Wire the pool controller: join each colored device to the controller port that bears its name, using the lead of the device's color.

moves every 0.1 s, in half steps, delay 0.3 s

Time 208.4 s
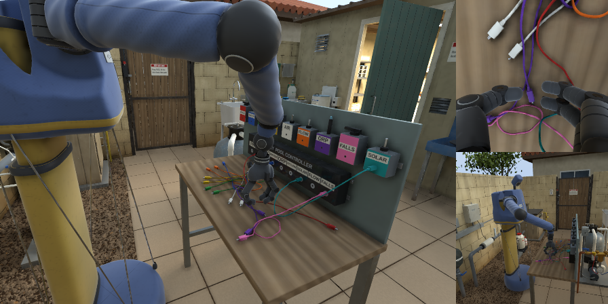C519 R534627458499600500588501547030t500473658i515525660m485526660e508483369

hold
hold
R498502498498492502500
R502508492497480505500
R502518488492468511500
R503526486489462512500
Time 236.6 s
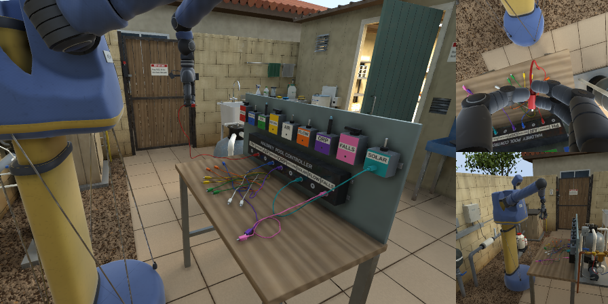C519 R452540537502600499486501599004t500485657i515507660m485515661e510413453

R513518621502490498500e482524588
R526524617502488498500e484528580
R537528613502488498500e484530572
R555534605502488498500e488532559
R569538593502488498500e490534551
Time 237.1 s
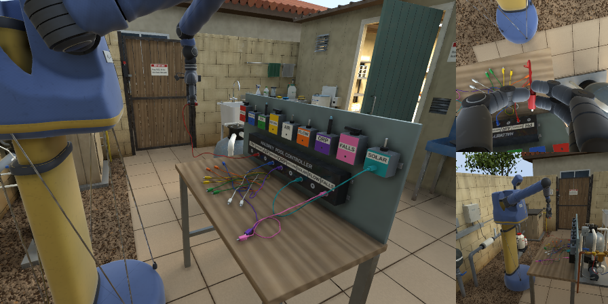C519 R455546570501600499476501597004t500485657i515507660m485515661e503416481

R587542576502488498500e497534534
R598544560502488498500e502534523
R606544550502488498500e511552515
R608544544503488496500
R608544542503490496500
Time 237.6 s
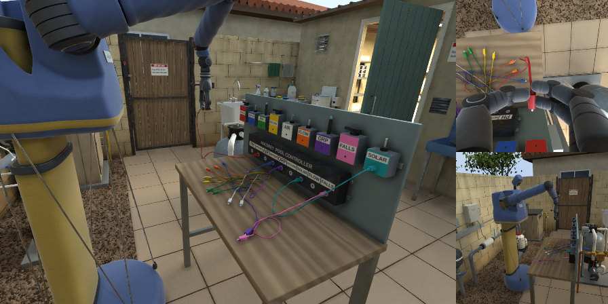C519 R476557592501600499466501594004t500485657i515507660m485515661e500424495

R602540543503490496500
R588532538503492496500e495536527
R569524530502494498500e490524529
R549514518e494520519
R529506510501498496500
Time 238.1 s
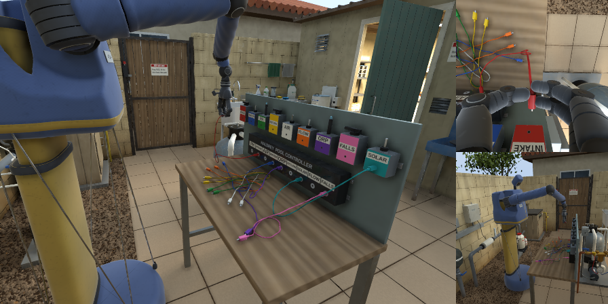C519 R502567604501600500457500590004t500485657i515507660m485515661e500436502

R512502502t500518489i500484490m500483490
Rt500514492i500486492m500486492
Rt500513493i500487493m500486493
R498498500
R500498502
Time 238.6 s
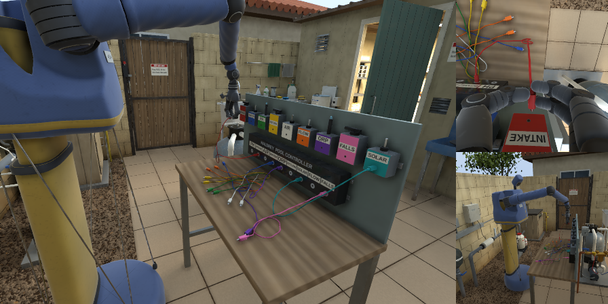C519 R507569606502600501456500590004t500485657i515507660m485515661e499438504

R504500503500502500500
R507500504500504502500
R515502505500506502500
R521502508500506502500
R519500508500506502500
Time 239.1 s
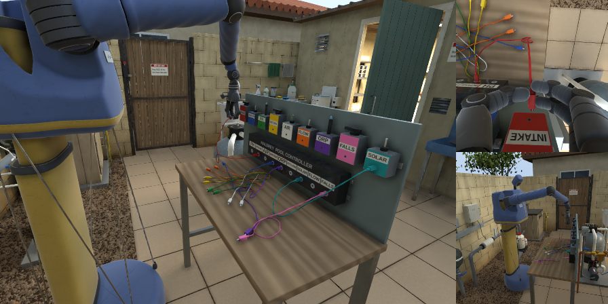C519 R509569607501600500458500591004t500485658i515507661m485515661e499438505

R515498507
R511498504
R511496504
R509496506
R507498505
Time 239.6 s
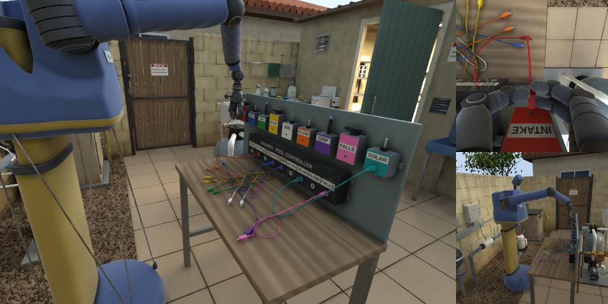C519 R514570609500600500461500592004t500485658i515507661m485515661e498441507

R505498503t500515492i500487492m500486492
R504496503t500517490i500485490m500484491
Rt500519489i500483489m500482490
Rt500520487m500482489
R504498503
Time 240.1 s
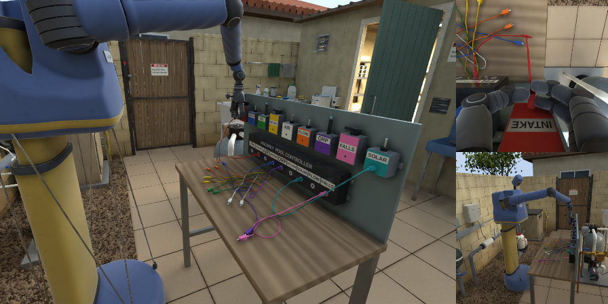C519 R515570610500600500461500592003t500485658i515507661m485515661e498442508

R507496504503500496500m500481489
R513496507503500495500
R516494509503500495500
R518494510
R515496507501502496500
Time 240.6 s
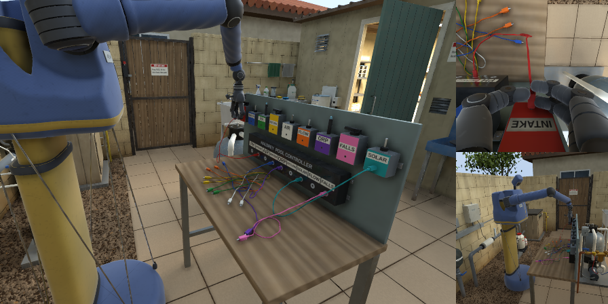C519 R516570610502600502461500592003t500485658i515507661m485515661e498442507

hold
hold
R509498506500500500500t500520488m500482489
R505498505t500513492i500491493m500488492
R501498504t500499499i500507498m500501496
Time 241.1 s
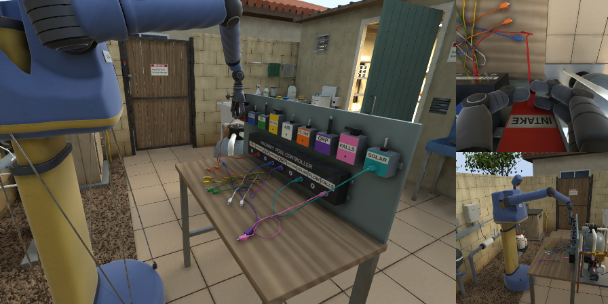C519 R517570610504600502461500592003t500485658i515507660m485514661e498442508

R498498502502500500500t500489501i500515500m500510499
Rt500487501i500517500m500511499
R496494501t500487502i500515502m500511501
R488478498500496500500t500495500i500508500m500508500e495486503
R484458491500488500500t500499500i500503500m500506500e495464493
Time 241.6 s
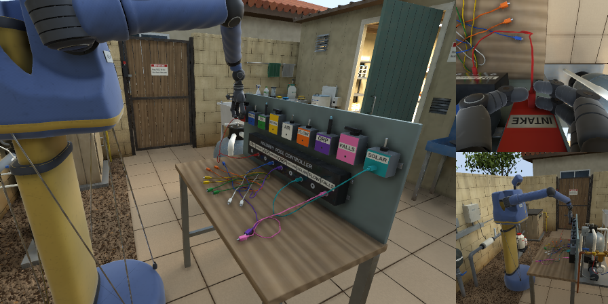C519 R517570610503600502461499592020t500477658i515518659m485521660e499441507

R473440472500468500500t500502500m500501500
R462436454500446502500m500498500
R458452445502434502500t500501500m500497500
R461474439501428504500
R462482437499424504500e505452456
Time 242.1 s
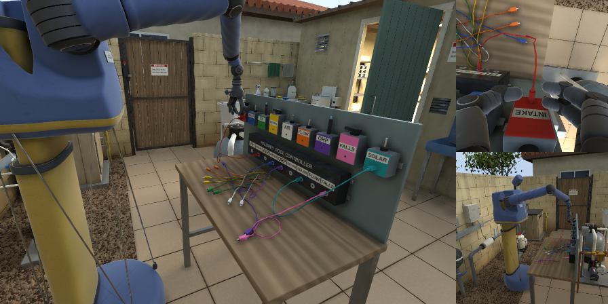C519 R511558604503600504436499577031t500473659i515526660m485527660e499429500

R462480437499424504500e498446461
R458478436497426504500e495446462
R456482436497426504500e493452466
R458510436497426504500e494468476
R460546437497426504500e500492492
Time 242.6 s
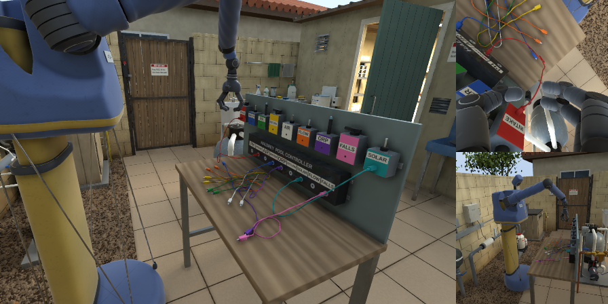C519 R501553586498600503402497518030t500473659i515526660m485526660e500413487

R464586444497434504500e508522510
R470614455498442502500e513550525
R474630464498452502500e515568536
R477630471498462502500e515578540
R481632474498468500500e512584541
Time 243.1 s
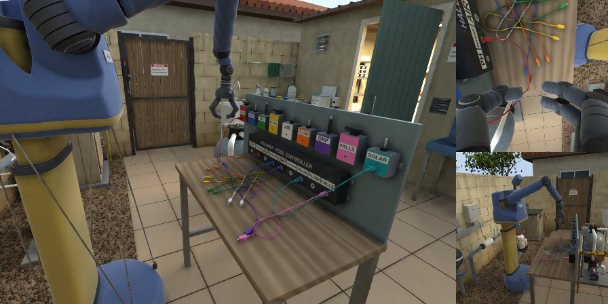C519 R492573571494600499410494457030t500473659i515526660m485526660e500413486

R482634478500470498500e510592543
R487630483500476498500e508594540
R490624488500480500500e509604535
R493608493500486500500e518612512
R496588497500490498500e525608489
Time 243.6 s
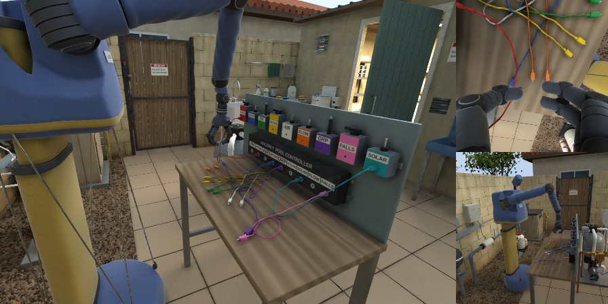C519 R488606565494600496424493436030t500473659i515526660m485526660e503435497

R498558498e522588480
R496534497500498498500e513558486
R496512501e505528495
R496502501
hold
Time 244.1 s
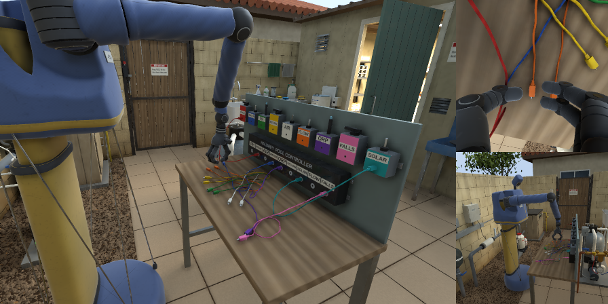C519 R488627564495600495430493429030t500473659i515526660m485526660e507458496

hold
hold
hold
hold
R500498502
hold
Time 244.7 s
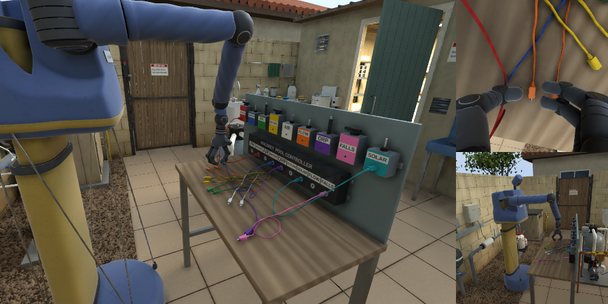C519 R488627564495600495430493429030t500473659i515526660m485526660e508459495

hold
hold
R496508499500502502500t500504500i500495500m500495500e503520496
R494518499498504502500e505538493
R492528498498504502500t500504500e511558484
R492534498498504502500t500503500i500495500m500495500
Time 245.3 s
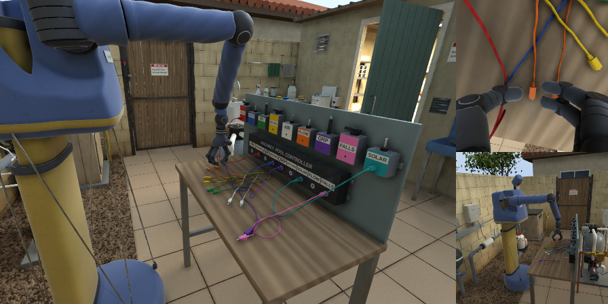C519 R488628564495600495429493430029t500474659i515525660m485525660e508460495

R496528499t500503500i500495500e508558481
R496518501t500503500m500496501e508552479
R496508499503500496500t500504499i500495500m500495500e509534477
R496502499506500491500t500504500i500495500m500495500e508524479
R494504499508500491500t500504500m500495500e509522475
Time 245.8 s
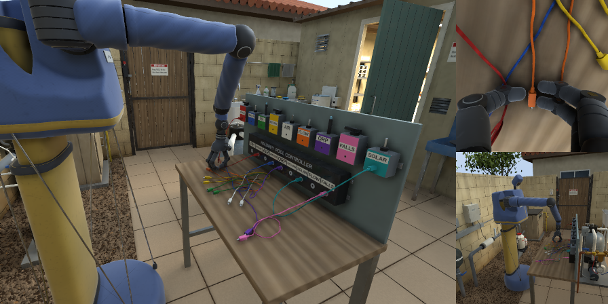C519 R487635564493600494428491432015t500479659i515517660m485518660e510474491

R496500501508500491500t500499500i500495500m500500501e509522475
R498500502i500495500m500501500
Rt500498500
Ri500495500
Ri500495500
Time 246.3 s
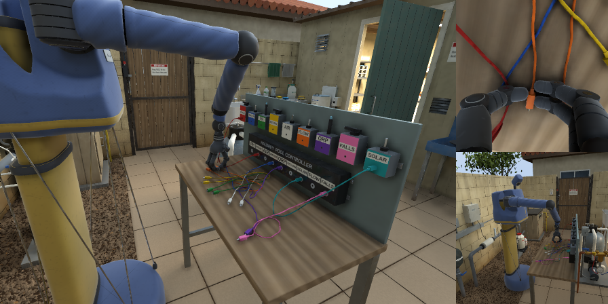C519 R487636563500600500427500432009t500480658i515510660m485515660e512478485

Ri500495500
Ri500495500
Rt500509496i500495497m500494497
Rt500517492i500490493m500488494
Rt500522487i500486489m500483490
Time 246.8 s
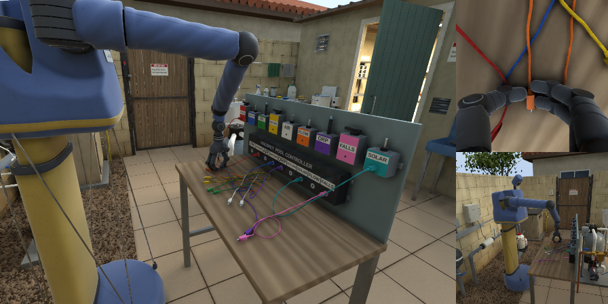C519 R487636563500600500427500432008t500480659i515505660m485515660e512478485

Rt500517491i500488493m500485493
Ri500489493
Rt500513493i500490494m500487494
Rt500514492i500489493m500485493
Rt500516491i500487493m500484492
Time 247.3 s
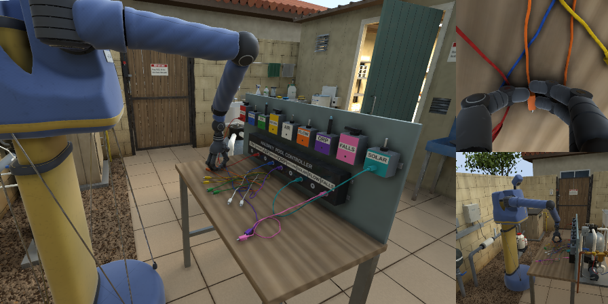C519 R487636563499600500427499432002t500484657i515504659m485515660e512478485

Rt500518489i500486491m500482491
Rt500519488i500485490m500481490
hold
hold
R498488500e505514483
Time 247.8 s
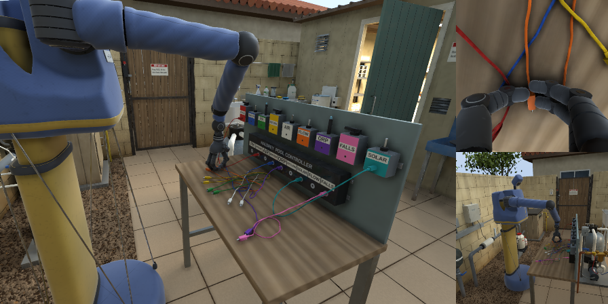C519 R487636563499600500427499432002t500484657i515504659m485515660e512478485

R499470496500504500500e514516462
R506446481500514500500t500517490i500488492m500484491e518498453
R513426464500524500500t500515492i500489493m500485493e522470443
R525422438500536500500e526458420
R530434412500544500500t500516491i500488493m500484492e529464396
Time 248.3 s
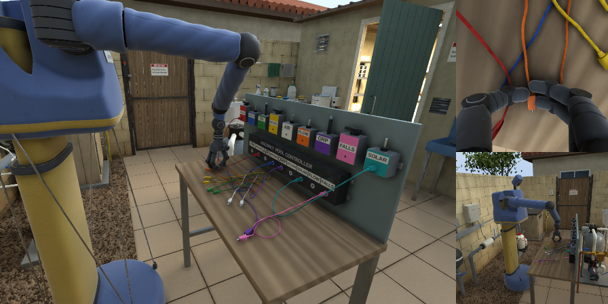C519 R488628561499600500423500437002t500484658i515504659m485515660e515479478

R540442400500548500500t500518489i500486491m500482490
R542458392500548502500t500520488i500485490m500480489
R548462391500546502500
R550472392498542502500e508478379
R554476394498540500500t500520487e502476388
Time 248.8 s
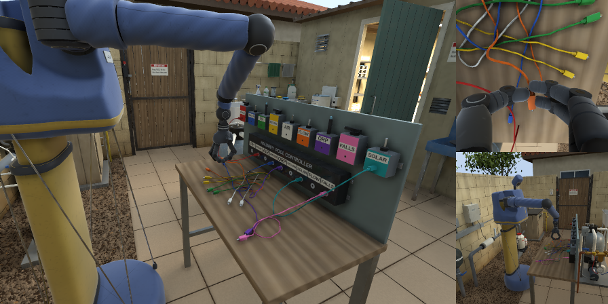C519 R497613539500600501405500469002t500485658i515504659m485515661e522469449

R558476395500540500500e495484381
R560480396500538500500t500517490i500487492m500482491e491492382
R562484394498536500500t500515491i500488493m500484492e486496385
R565482397500534500500t500517489i500487491m500482490e482486395
R563490396500534502500t500516491i500488492m500484491
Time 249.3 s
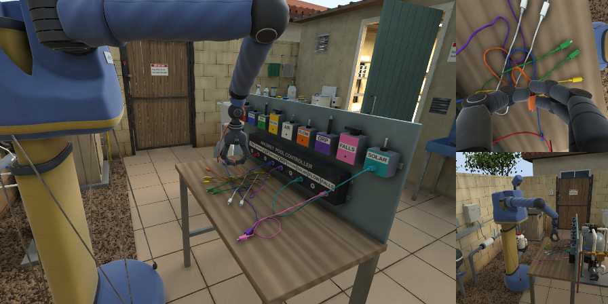C519 R515607507500600502400500510002t500485658i515504660m485515661e522464416

R569488402498536500500t500515491
R571496402498540500500i500489493m500484492
R578494407498542498500e475506422
R583498411498546498500e478502436
R589504420498550498500e484510458
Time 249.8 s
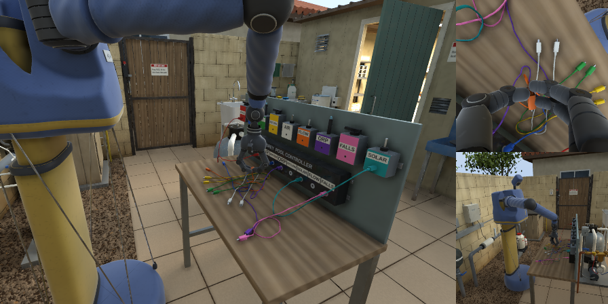C519 R535605480500600502410499544002t500485658i515504660m485515661e517462389

R597510432500554500500e489518471
R602518447500552500500t500517490i500487492m500483491e498530491
R605518464498550498500t500518488i500486490m500481489
R591520485498538498500t500520487i500484489m500480488
R573514504498526498500e518524542
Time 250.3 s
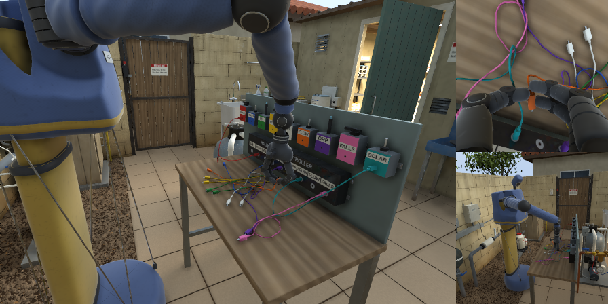C519 R558607462500600502436499577002t500485658i515504660m485515661e513465378

R547510509499514496500e517514538
R526502511499506496500
R511496506t500518489i500486491m500481490
R499502504
R498496502500500498500t500515492i500489493m500484492
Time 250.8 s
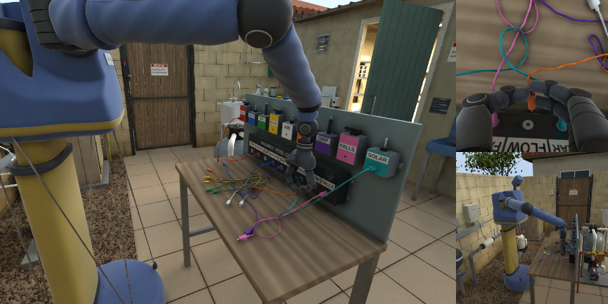C519 R576612462501600501455500589002t500485658i515503660m485515661e516469386

R498496502
R500498502500502500500
R505498505500506502500t500515491
R513498509500510502500
R518496510500510502500
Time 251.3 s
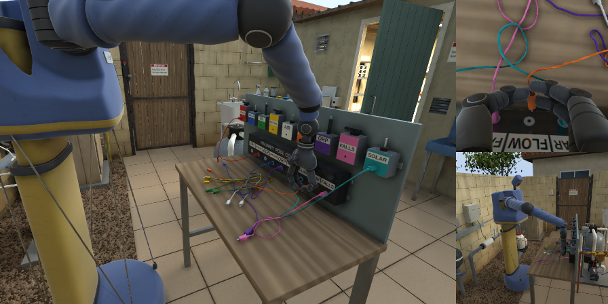C519 R577612462502600501456500590002t500485659i515504660m485515662e516470386

R520496510500508502500
R518496510
R515496509
R509494508
R507494505
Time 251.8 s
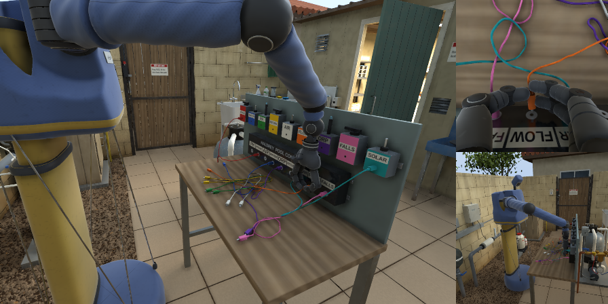C519 R582613464500600501462499593002t500485659i515504660m485515662e517472391

R507496505t500517490i500487492m500483491
Rt500519488i500486490m500481489
Rt500521486i500484489m500480488
hold
Ri500485490
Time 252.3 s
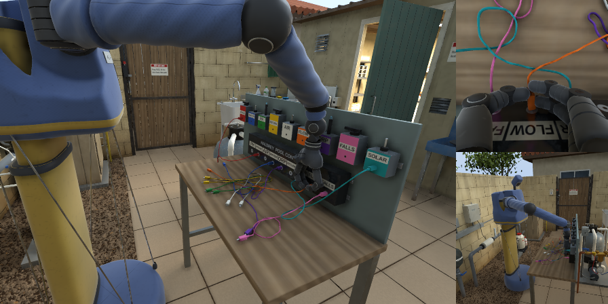C519 R583612465500600501462499593001t500485658i515503660m485515662e518472393

hold
hold
R507494507501500496500
R512492511501502494500
R518492512501500494500
R516492511501500496500
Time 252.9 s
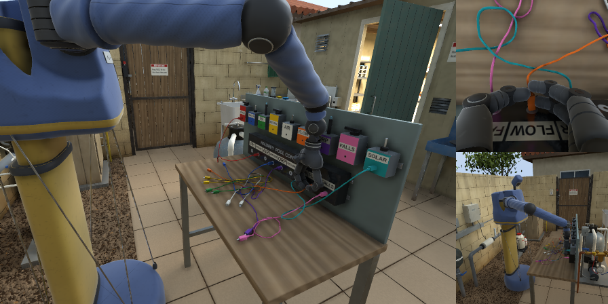C519 R583613465501600501463500593001t500485658i515502659m485515661e518472393

R516492511
hold
R516492509
hold
hold
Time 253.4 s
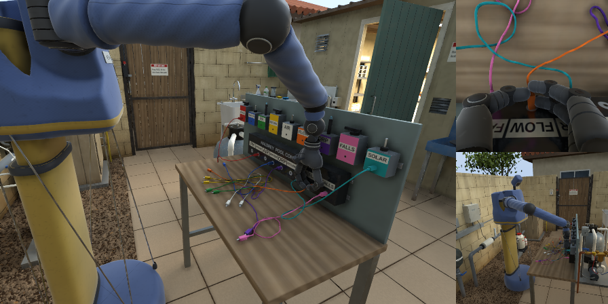C519 R584612465503600501463500593001t500485658i515503659m485515662e518473392

hold
R511494508t500520487
R507494505t500513491i500494494m500487492
R501496504t500499499i500510499m500500497
R497496504500500502500t500489500i500519500m500510498
R497496504t500487501i500522501m500511499
R496492501t500487502m500511500
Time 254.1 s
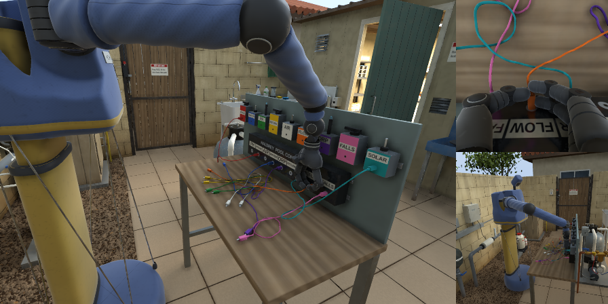C519 R584612465504600502463500593003t500485658i515505659m485515661e517473392

R494476501500500500500t500495500i500508501m500509500e502488502
R493454503500498500500m500507500
R489418502500496500500t500502499
R484392501500494502500m500499500
R479374502500488502500m500497500e489434475
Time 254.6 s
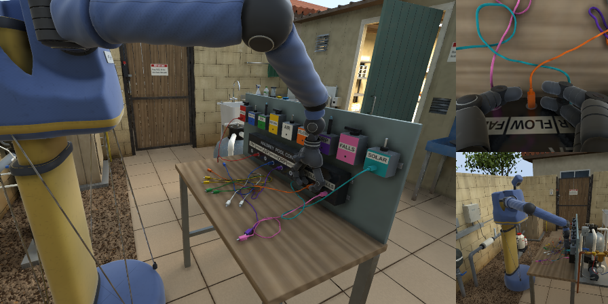C519 R584608466504600502462499593033t500472659i515526660m485528660e517469390

R473370505500484502500i500499500m500496500e488430479
R465368513500478502500e487432483
R455374522500470502500e486432487
R440390535501458504500e487438493
R426408546501446504500
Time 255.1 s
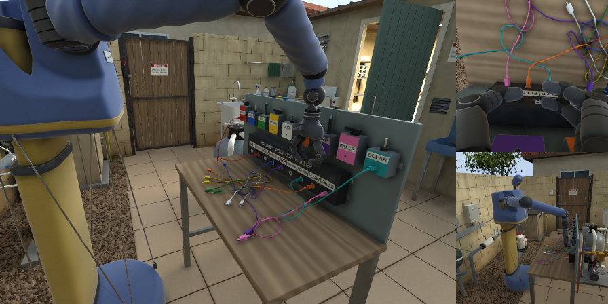C519 R577573467503600503449499586030t500473658i515525660m485526660e513451382

R411440558499436504500
R403472566501430504500
R398502571501428506500e511488535
R396522571499428506500e516494544
R396538571499432504500e520506553
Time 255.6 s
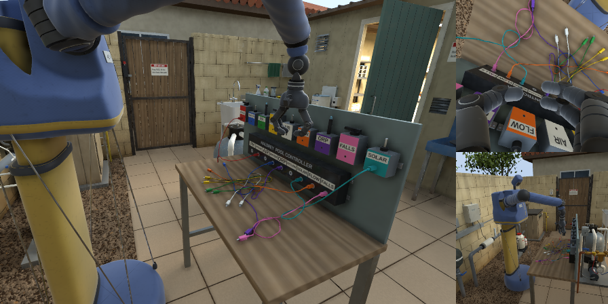C519 R556557480499600504412497547030t500473658i515525660m485526660e511438382

R398550569499434504500e522514555
R401558566501436504500e524524566
R402562564499438504500e524528572
R404564562499440504500e523528578
R404564564499440504500e522530584
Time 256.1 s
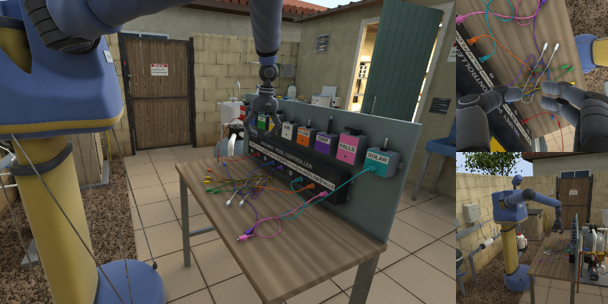C519 R529570498494600501401494486030t500473658i515525660m485526660e516439397

R403562566500438502500e520532596
R401560566500436502500e516530605
R399556566498434502500
R399556566498434502500
R406566563498436502500
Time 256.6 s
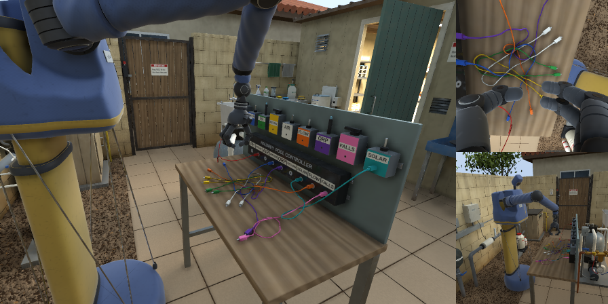C519 R505586513493600495422491438030t500473658i515525660m485526660e521446423

R416580555498440502500e495552619
R436596542498452500500e495562599
R456604528500464500500e493572574
R475596515500476500500e495572548
R487580506500486498500
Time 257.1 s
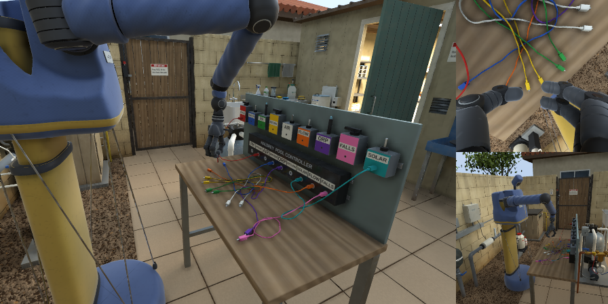C519 R483607528496599489468488406030t500473658i515525660m485526660e521458456

R493554503500492498500e502570490
R496532501e502566480
R498514500
hold
hold
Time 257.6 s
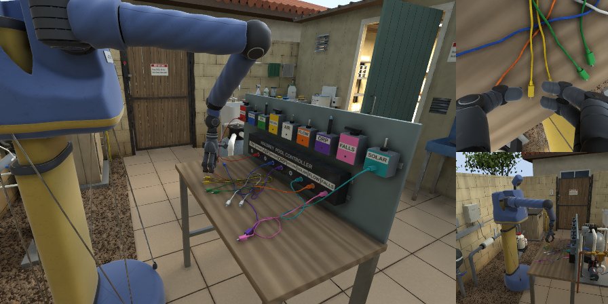C519 R479626530497599488481487403030t500473658i515525660m485526660e520476462

hold
R496508501t500503500i500496500m500496500
R494520499500498500500t500504500i500495500m500495500
R492530498i500495500
R494534501t500503500i500495500m500495500
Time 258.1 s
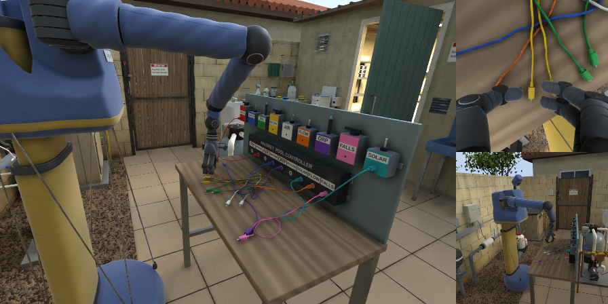C519 R479627530498599488481488403029t500474658i515525660m485525660e520477462

R496530501t500503500i500495500m500495500
R496520499502500500500t500503500i500495500
R496510499507500497500t500503500i500495500m500495500
R498502500513500496500t500503500i500495500m500495500
R496502497517500497500t500503501i500495500m500495500
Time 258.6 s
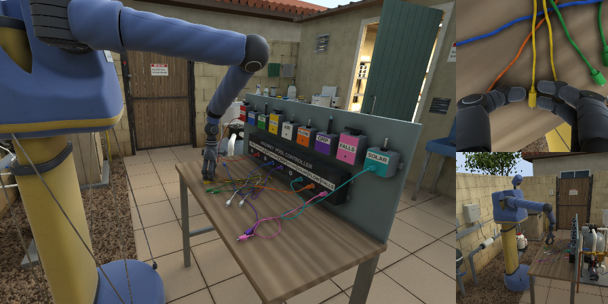C519 R478636530497599489482489402014t500480658i515516660m485517660e519484462

R499502496515500497500t500503501i500495500m500495500
R498500498509500498500t500498501i500495500m500501500
Ri500495500m500501500
Ri500495500
Ri500495500
